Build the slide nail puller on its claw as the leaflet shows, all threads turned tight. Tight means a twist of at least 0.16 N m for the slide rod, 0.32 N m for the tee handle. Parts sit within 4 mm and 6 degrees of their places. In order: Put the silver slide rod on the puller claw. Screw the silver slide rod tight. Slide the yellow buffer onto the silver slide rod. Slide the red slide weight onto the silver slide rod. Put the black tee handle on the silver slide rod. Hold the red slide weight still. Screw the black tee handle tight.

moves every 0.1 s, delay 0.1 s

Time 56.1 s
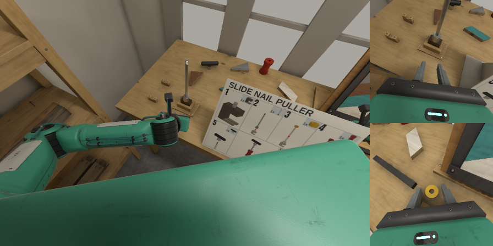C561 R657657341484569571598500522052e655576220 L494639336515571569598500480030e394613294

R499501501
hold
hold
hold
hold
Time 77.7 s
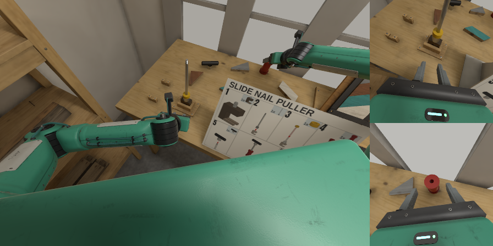C561 R615635421503569572600500496076e644557302 L494639336515571569598500480030e394613294

R500517518500500500500
R500512513
R501506506
hold
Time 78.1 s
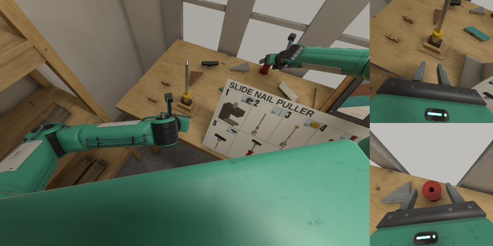C561 R615644429503570572600500496076e638560311 L494639336515571569598500480030e395613293

hold
hold
R499499499
hold
R499499499500500500460
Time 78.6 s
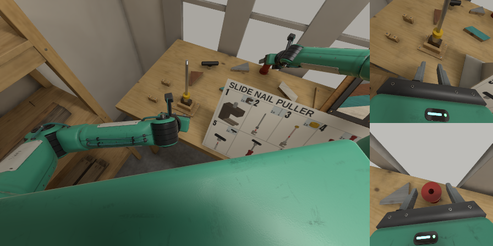C561 R615644429503570572600500496076e637560311 L494639336515571569598500480030e394613293

R499498498500500500460
R499498498500500500460
R499498499500500500460
R498496499500500500490
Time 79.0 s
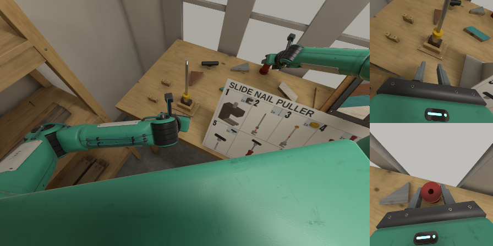C561 R615644429503570572600500495048e637560311 L494639336515571569598500480030e394613293

R498487499500500500490
R496475498500498500490
R486462495501492500500
R475455491501486500500
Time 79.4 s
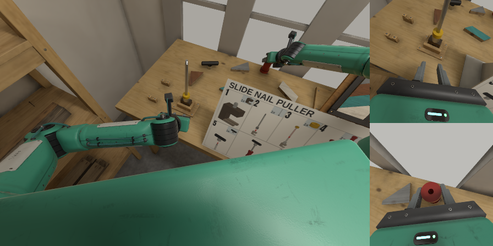C561 R615640429502570571600500497048e638558310 L494639335514571569598500480030e394613293

R466455488501483500500e506481492
R463459486501482500500e505483493
R461462484501481500500e505489493
R460462481501480500500e505493493
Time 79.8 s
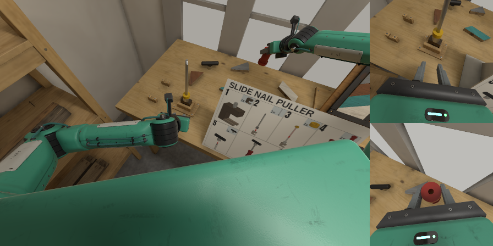C561 R602623424486570570598500520048e642550305 L494639335515571569598500480030e394613293

R458463479501480501500e504494494
R459464478501481501500e503495495
R458465477501481500500e501496498
R458466476501481500500e501497498
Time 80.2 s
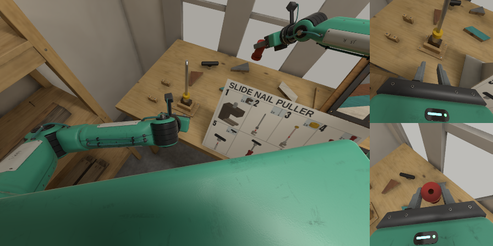C561 R585609416466570563588500548048e645547300 L494639335515571569598500480030e394613293

R458468474501481501500e499497501
R459468473500481501500
R459469472500480500500
R459470471501480500500
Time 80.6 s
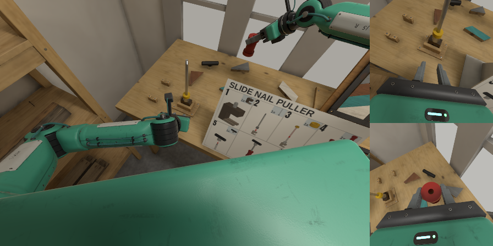C561 R568596405449570550571501571048e645545299 L494639335514571569598500480030e394613293

R458471469501481501500
R459472468501481501500
R460473468501481501500e492492510
R460475467500481501500
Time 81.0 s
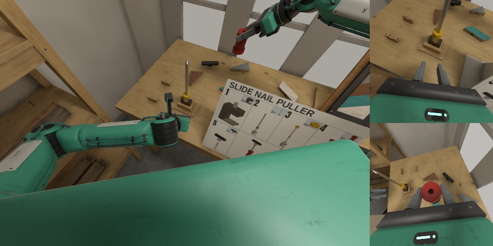C561 R550585392437570534547500588048e644544301 L494639335515571569598500480030e394613293

R460476465500481500500
R461477464500481500500
R463479464500481501500
R466482465501482501500
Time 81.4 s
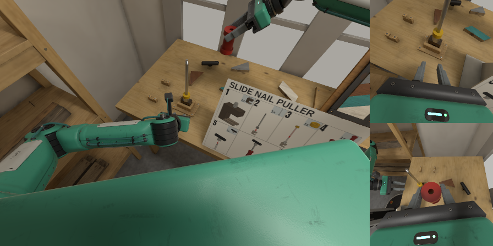C561 R534576378430570514521501598048e640541306 L494639335515571569598500480030e395613293

R475487470501486500500e490495511
R483491477500490500500e494496507
R491494486500494501500e496498504
hold
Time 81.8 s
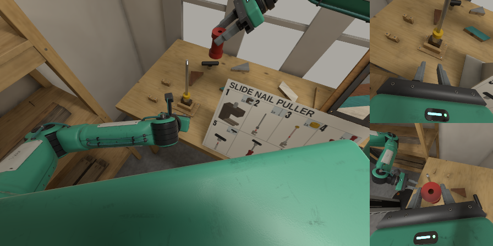C561 R523572365429570499499500600048e637539310 L494639336515571569598500480030e395613293

hold
hold
hold
hold
hold
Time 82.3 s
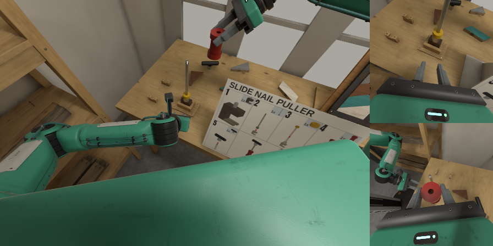C561 R522572364428569498497500600048e637539310 L494639335515571569598500480030e395613293

hold
R499497498
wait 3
R490497497
R479498496
R471499496
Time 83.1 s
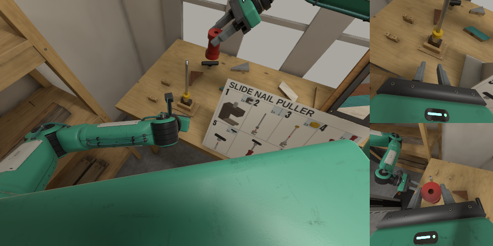C561 R519572364428569498497500600048e635539311 L494639336514571569598500480030e394613293

R467499496
R467499496
R469499496e477490518
R475499497e482493514
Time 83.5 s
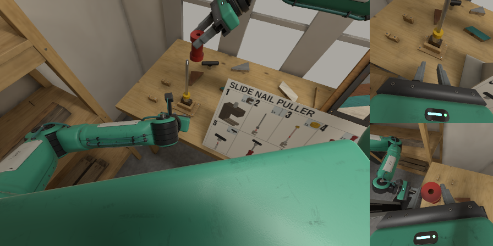C561 R506573363428570498497500600048e628536318 L494639335515571569598500480030e395613293

R482499497e485496511
R490498497
hold
hold
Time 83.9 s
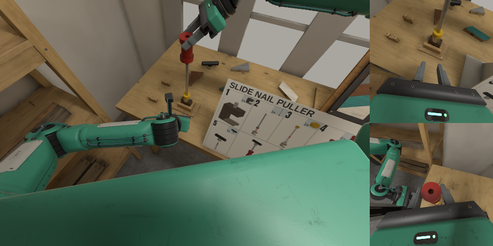C561 R499574362428570498497500600048e622534323 L494639335515571569598500480030e395613293

hold
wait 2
R500497499
hold
R500498499
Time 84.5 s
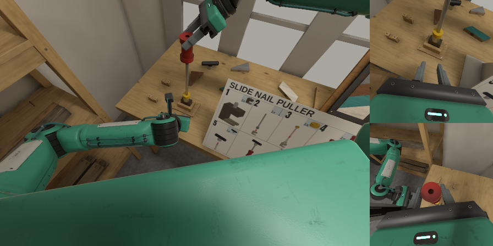C561 R499574362428569498497500600048e622534323 L494639335515571569598500480030e395613293

R500499499
R499500498
R499501498
R500501498
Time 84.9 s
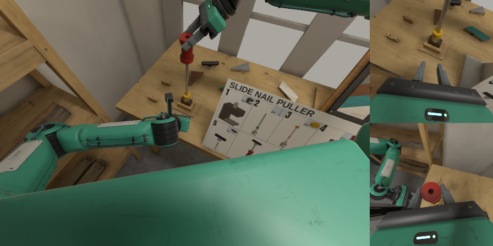C561 R499574362428569498497500600048e622534323 L494639335515571569598500480030e395613293

R500500498
R500501498
R500502498
R500502499
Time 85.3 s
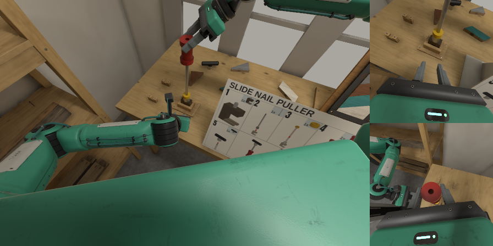C561 R499576362428569498497500600048e622535323 L494639335515571569598500480030e395613293

R500502499
R500502498
R499502498
R499502498
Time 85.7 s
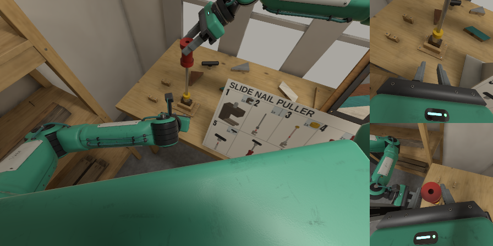C561 R499578362428569498497500600048e622536323 L494639335515571569598500480030e395613293

R500501498
R500500498
hold
hold
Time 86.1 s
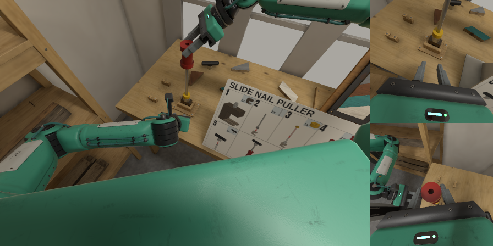C561 R499580362428569498497500600048e622537323 L494639335515571569598500480030e395613293

hold
R499506498
R500516498
R500526498
R500531499
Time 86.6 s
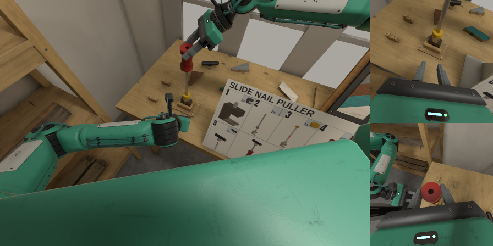C561 R499584362428570498497500600048e622538324 L494639335515571569598500480030e395613293

R500535498e496514505
R500536497e496514505
R500535497e496517505
R500535498e495516505
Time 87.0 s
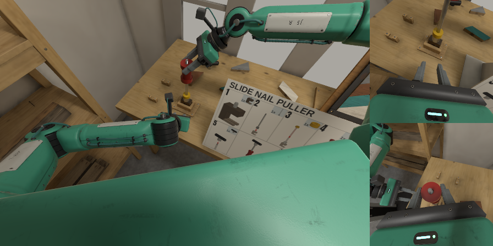C561 R499600362428569498497500600048e622545325 L494639335515571569598500480030e395613293

R500534498
R500531498
R500523498
R500515497
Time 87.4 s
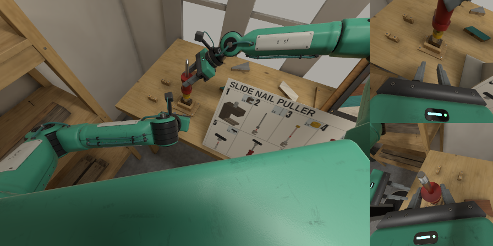C561 R499615362428569498497500600048e620551327 L494638335514571569598500480030e395613293

R500506497
hold
hold
hold
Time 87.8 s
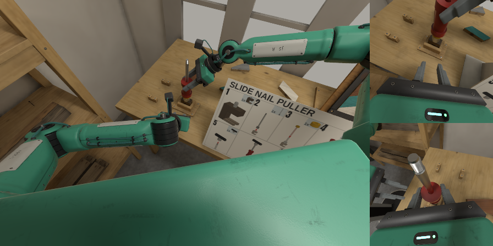C561 R499620362428569498497499600048e620553328 L494638335515571569598500480030e395613294

R500497499500500500500
hold
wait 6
R499499498500500500540
R499499498500500500540
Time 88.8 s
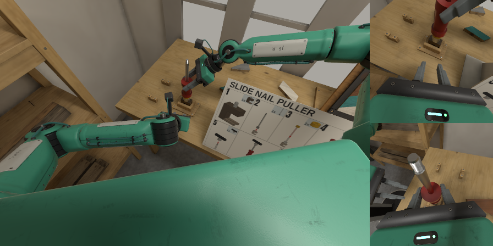C561 R499620362428569498497500600048e620553327 L494638335515571569598500480030e395613293

R500499498500500500540
R500500499500500500539
hold
hold
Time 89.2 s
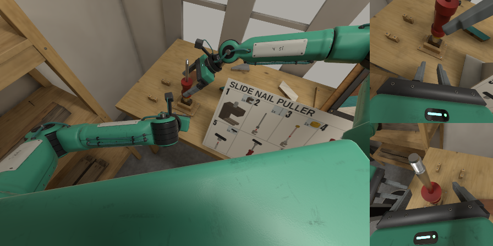C561 R499620363428569498497500600110e620553328 L494638336515571569598500480030e395613294

R502499498
R512500498
R524500501499501499500
R535496507499506499500
